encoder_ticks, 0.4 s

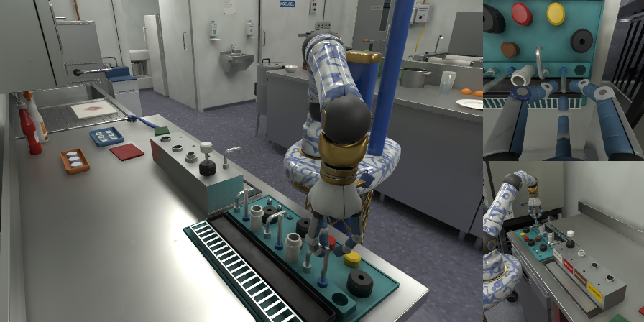R joints -21 47 21 65 -16 71 -9, 554 309 1029, 0 0 -100, 65 76 1, 22, tips 0 -18 147, 16 9 147, -16 9 147. Torso joints 585. Base. Camera 993 511 1429, -64 -63 -43, -70 72 -1
1809,2579,2283,2784,1871,2855,1951,22,0,-18,147,16,9,147,-16,9,147,585,0,0,2048

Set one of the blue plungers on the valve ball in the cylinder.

1808,2597,2277,2812,1866,2809,1957,17,0,-17,147,15,8,146,-15,8,147,585,0,0,2048
